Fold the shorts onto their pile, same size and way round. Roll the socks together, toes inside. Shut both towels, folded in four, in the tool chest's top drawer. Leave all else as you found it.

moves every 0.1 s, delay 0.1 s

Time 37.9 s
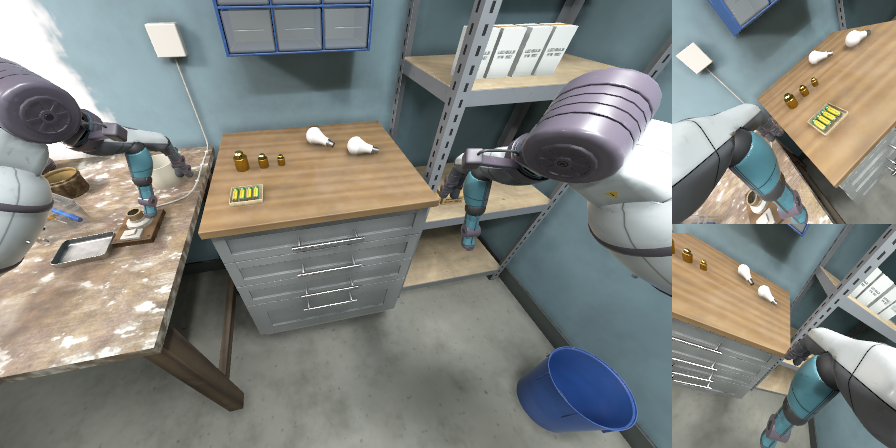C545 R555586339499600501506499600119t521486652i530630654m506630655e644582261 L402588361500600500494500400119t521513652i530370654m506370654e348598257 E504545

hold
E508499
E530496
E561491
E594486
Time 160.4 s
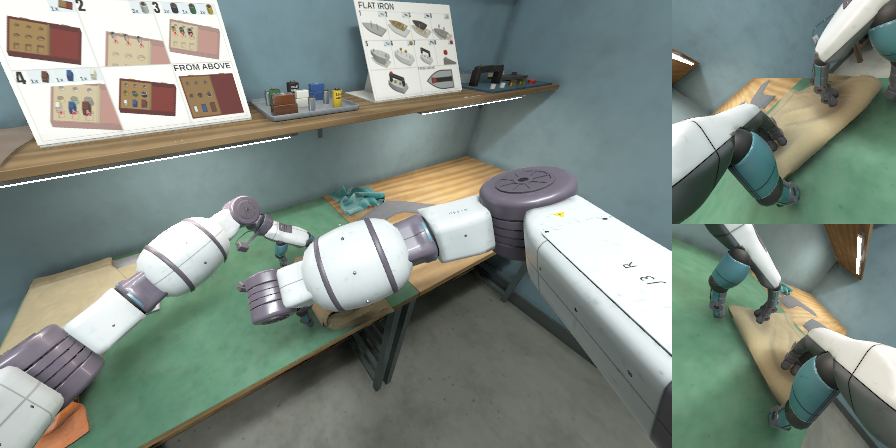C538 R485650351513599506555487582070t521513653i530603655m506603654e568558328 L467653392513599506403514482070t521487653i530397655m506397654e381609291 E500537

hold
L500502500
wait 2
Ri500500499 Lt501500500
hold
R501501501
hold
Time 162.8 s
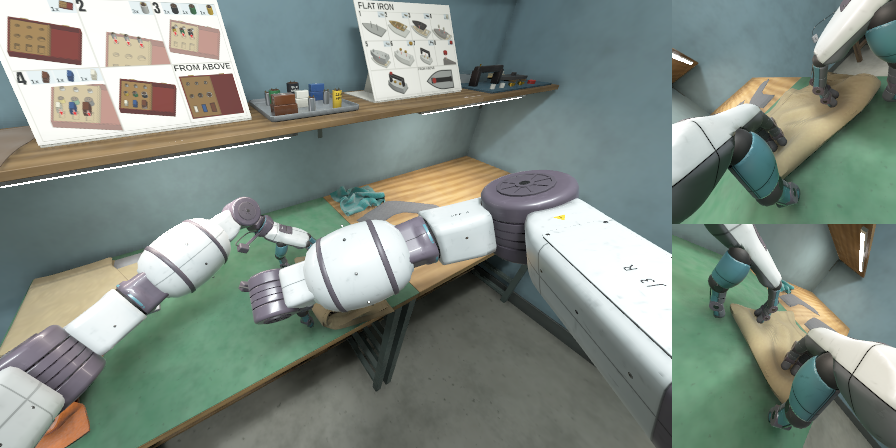C538 R485652351512599505555489582067t521514654i530601654m506602654e569559328 L467654392512599506403513482069t521487653i530398655m506398654e381609291 E500537

R502502503t500505500m500496500 L503502501t501497500i500501500m500501500
R502502503t501509500i500495500m500495500 L502502501t501493500i500503500m500501500
R502502502t501510500i500494500m500495500 L502502501t501487499i500508499m500503499
R502503502t501505500m500495500 L502502501t501482498i500511499m500506499
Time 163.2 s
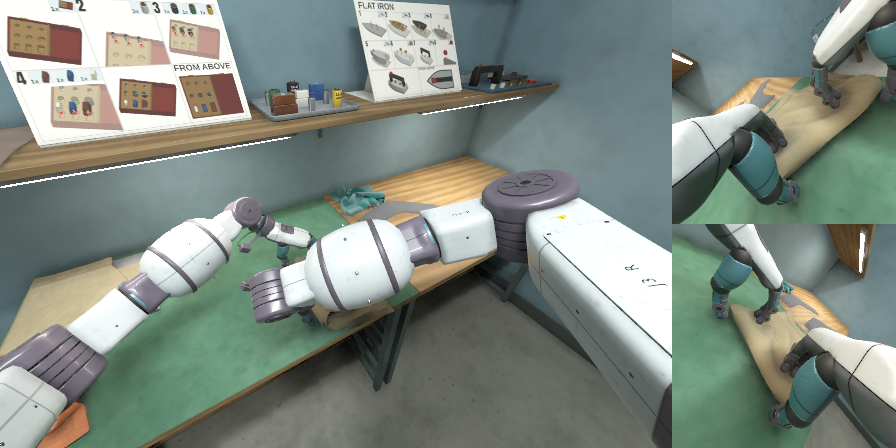C538 R485652352512599506555488582059t521517653i530596655m506597655e570559328 L468654392513599506403513482061t521483653i530402655m506401654e382610291 E500537

R502503502t500504500i500496500m500495500 L503502501t501485498i500510499m500506499
R502503503t500507500i500494500m500495500 L502501501i500508499m500506500
R502503503t500511500i500494500m500495500 L502501501t500491499i500508499m500507500
R502503502t500507500i500494500m500495500 L502501501t500492499i500508499m500507500
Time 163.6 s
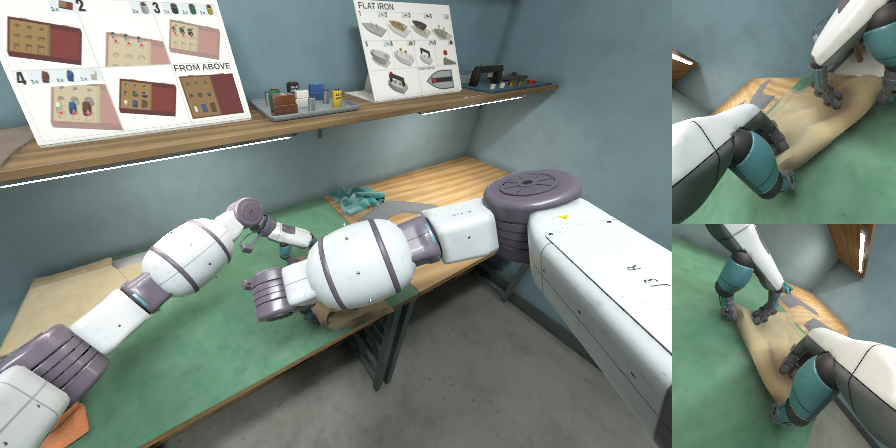C538 R486652353512599506555488582050t521521654i530590655m506592655e570559328 L469654392513599506403514482036t523466651i530412654m506408653e383610291 E500537

R502503502t501506500m500494500 L502501501t500493499i500507499m500506500
Rt501507500i500493500m500494500 L502501501t500493499i500507499m500506500
R501503502i500493499m500494499 L502502501t500494499i500507499m500506499
R502503502t501507499m500494499 L502502501t500494499i500507499m500505499
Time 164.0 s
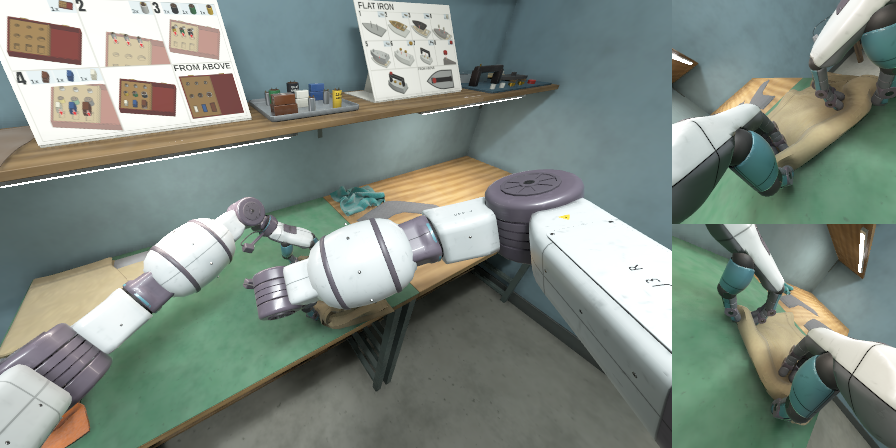C538 R487652354512599506555488582037t521528654i530584655m506585655e571559327 L470654393513599506403514482021t522459651i530420653m506416653e383610292 E500537

R502503502t500508499i500495499m500494499 L502502501t500494498i500506499m500505499
R501503502t500510499i500494500m500495500 L502501501t500493499i500506499m500504500
R501503501t500511500m500495500 L503501501i500506499m500504500
R501503501t500504500i500495500m500495500 L503502501t500493499i500506499
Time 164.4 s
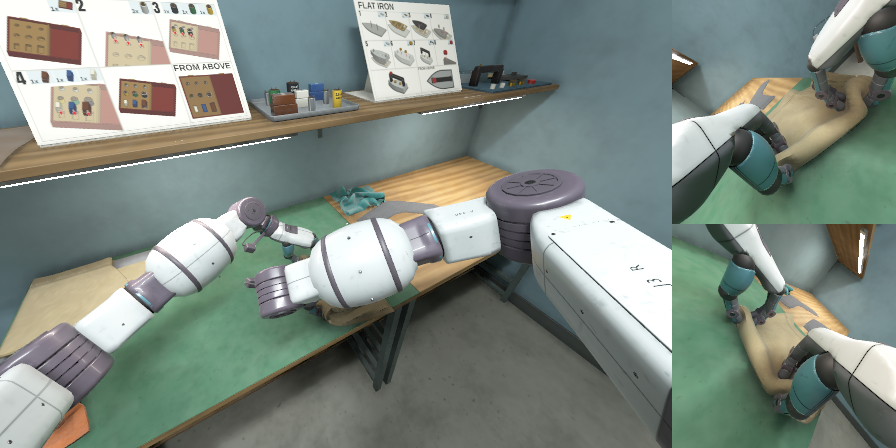C538 R487652355513599507555487582025t521535653i530580655m506581654e571559327 L471654393513599506403514482016t523457651i530422653m506420653e384610292 E500537

R501504501t500504500i500494500m500495500 L503502501t500492498i500507499m500503500
R501504501t500505500i500493500m500494500e500499500 L503502501i500507499m500503500
R501504501i500493500m500494500e500498500 L503503501t500492498m500503500
R501504502t500506499i500498499m500494499 L503503501t500491497i500507498m500503499
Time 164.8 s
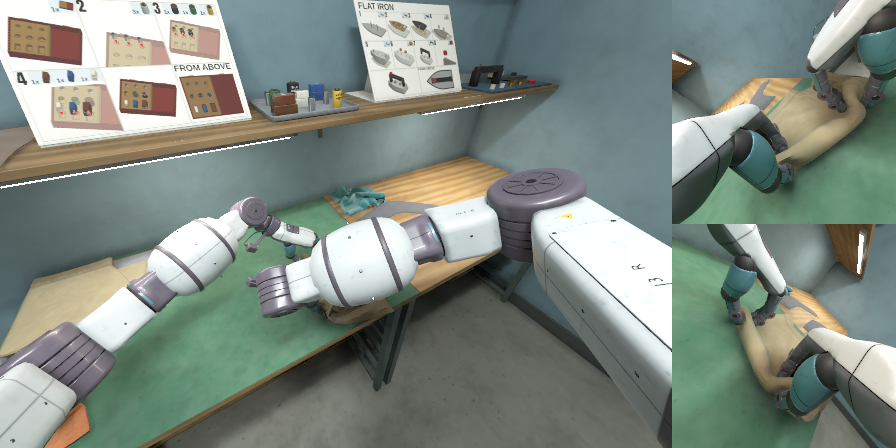C538 R488652356513599507555487582017t521539654i530576656m506577655e571559328 L472654393513599506403513482012t523456651i530425653m506423653e384610293 E500537

R501505502t500507499m500498499 L503503501m500503499
R501505501t500507499 Li500507498
Rt500503499i500497499m500498499 Lt500491498
Rt501508497i500493498m500495498
Rt501514495i500488497m501493498 Lm500502500
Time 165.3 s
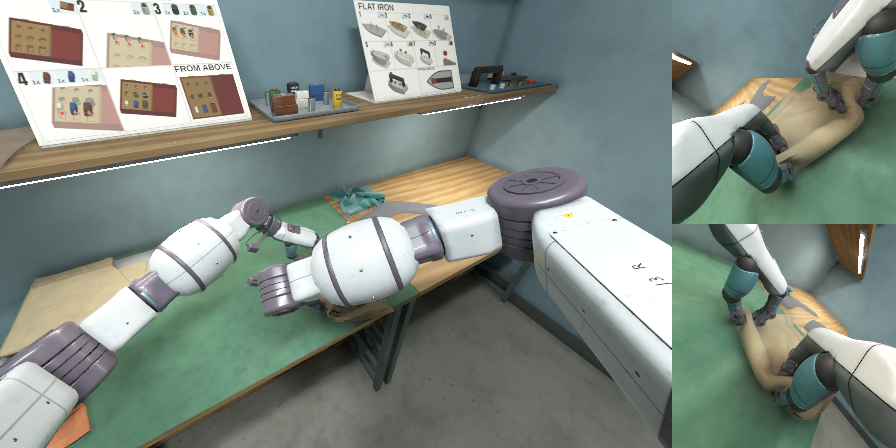C538 R488652356513599507555487582012t521543654i530574655m505576655e572558328 L472654393513599506403513482010t523456651i530426653m506425653e385610293 E500537

Rt502517494i500487496m501492497 Lt500490497m500503500
Rt501515495 Li500507498
Rm500494498
Lm500503499
Lt500489497
hold
hold
Li500507498
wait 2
Li499508498m500503499
Lt500488496
Rt502522491i499485494m500491496 Lt501480493i499513495m501506498
R500503500t502524491i499484494 L501503501t501479493i500514495m501507498
L501502501t501479492i500514495
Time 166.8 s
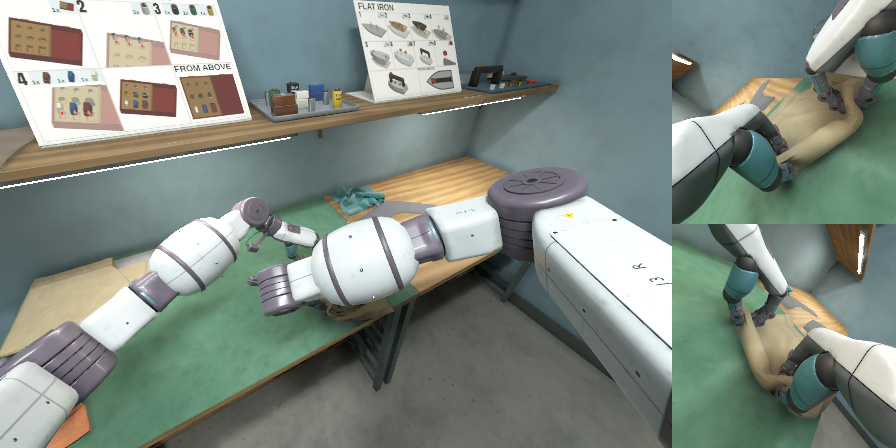C538 R488652356513599507555487582005t522546652i530571654m505573654e572558328 L472654393513599506403513482007t524455652i529428653m506427653e385610293 E500537

R501502499 L500501501t501479492i500514495
Ri499484494 Lt501479492i499515495m500507498
R500502500 L500501501
R501499499m501491497 L500499501t501478492m500507497
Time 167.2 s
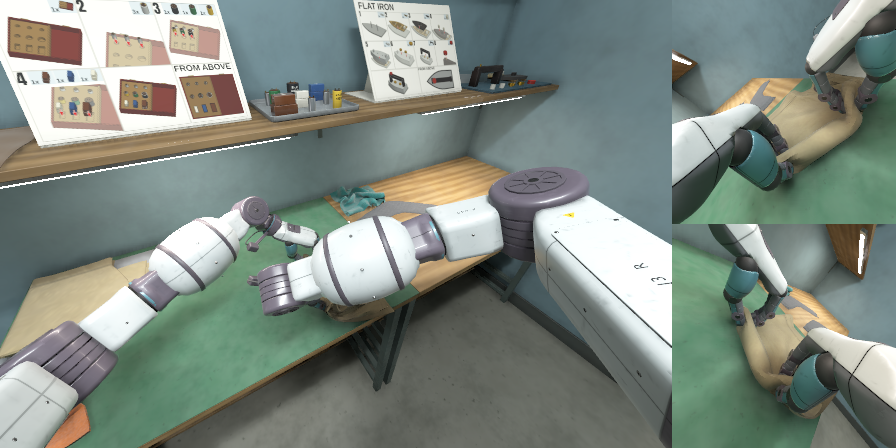C538 R488652356512599507555487582005t522547652i530571654m505573654e572558327 L472654393513599506403513482006t524454652i529428654m506428654e385610293 E500537

R502496498500501499500 L500496502501501499500i500516494m500507497
R503495498500502498500t503523491i500483494 L499494503501501498500t501477492
R502494498500502498500m501491496 L498493503501501498500
R502493499500502498500t503524491i500483493 L498493503501502499500m501508497
